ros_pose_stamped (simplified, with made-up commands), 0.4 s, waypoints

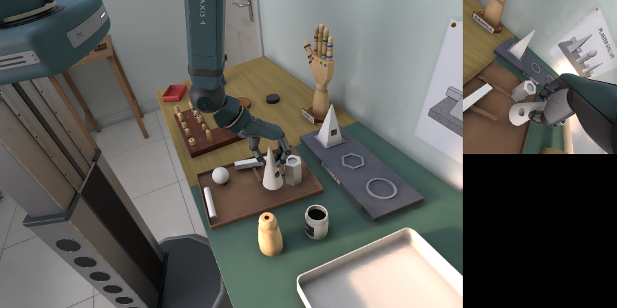R 470 -46 115, 0 -11 -99, 100 1 0, 18, tips 16 31 124, 22 64 125, 4 63 126. Camera 434 -569 602, -8 76 -65, 98 -4 -17
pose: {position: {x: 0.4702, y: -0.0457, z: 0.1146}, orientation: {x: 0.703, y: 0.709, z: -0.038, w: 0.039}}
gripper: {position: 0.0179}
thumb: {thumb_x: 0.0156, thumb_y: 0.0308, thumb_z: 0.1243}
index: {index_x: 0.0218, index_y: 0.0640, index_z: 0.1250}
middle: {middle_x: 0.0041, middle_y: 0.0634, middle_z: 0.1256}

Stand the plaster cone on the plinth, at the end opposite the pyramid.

pose: {position: {x: 0.4812, y: -0.0486, z: 0.2215}, orientation: {x: 0.702, y: 0.710, z: -0.037, w: 0.038}}
gripper: {position: 0.0036}
thumb: {thumb_x: 0.0167, thumb_y: 0.0460, thumb_z: 0.1197}
index: {index_x: 0.0206, index_y: 0.0554, index_z: 0.1225}
middle: {middle_x: 0.0048, middle_y: 0.0567, middle_z: 0.1231}
